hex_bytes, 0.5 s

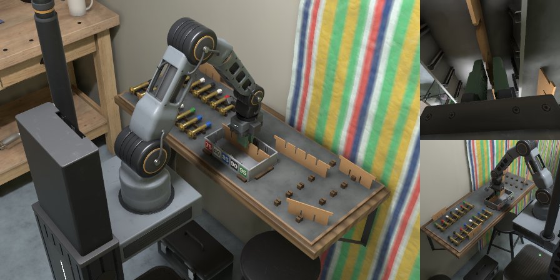R 124 1147 1350, -1 100 0, 75 0 66, 13. Base. Camera 1216, 1 65 76, 100 -1 0

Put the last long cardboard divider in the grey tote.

79284E68B800800800DCD800800800
